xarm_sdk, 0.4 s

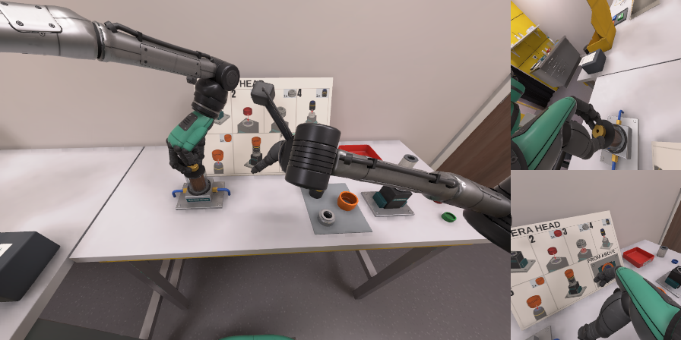R 483 -48 156, 44 46 -77, 71 -70 -1, 84, tips 15 -3 125, 24 96 125, 6 96 125, -10 40 66, -22 39 60. L 504 148 128, 1 0 -100, 64 -77 0, 16, tips 13 -31 124, 24 -62 125, 5 -63 125, -10 -42 56, -22 -42 51. Base. Head -2 34. Camera 154 -3 429, 73 -2 -68, -3 -100 0
right.set_servo_cartesian([482.7, -48.3, 156.4, -179.2, -39.6, 45.0])
right.set_gripper_position(743)
right.move_thumb(15.0, -3.0, 124.6)
right.move_index(24.0, 96.0, 125.3)
right.move_middle(6.1, 95.9, 125.3)
right.move_ring(-9.7, 40.3, 66.0)
right.move_little(-21.7, 39.1, 59.5)
left.set_servo_cartesian([504.1, 147.8, 128.0, 179.8, -0.5, 39.9])
left.set_gripper_position(142)
left.move_thumb(13.1, -31.1, 124.0)
left.move_index(24.2, -61.5, 124.7)
left.move_middle(5.2, -62.7, 125.1)
left.move_ring(-10.1, -42.4, 56.1)
left.move_little(-21.8, -41.8, 51.0)
base.move(0.0, 0.0, 0.0)
head.move(-1.5, 34.4)

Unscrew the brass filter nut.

right.set_servo_cartesian([482.5, -48.0, 156.3, -179.2, -39.6, 45.0])
right.move_thumb(15.2, -2.4, 124.5)
right.move_index(23.9, 95.9, 125.3)
right.move_middle(6.0, 96.1, 125.3)
right.move_ring(-9.7, 40.3, 66.3)
right.move_little(-21.4, 39.1, 58.9)
left.set_servo_cartesian([502.6, 147.5, 128.6, 179.7, 0.2, 40.2])
left.set_gripper_position(107)
left.move_thumb(13.2, -30.7, 124.2)
left.move_index(24.1, -61.0, 125.1)
left.move_middle(5.0, -62.6, 125.1)
left.move_ring(-10.1, -41.6, 55.9)
left.move_little(-21.5, -41.8, 51.0)
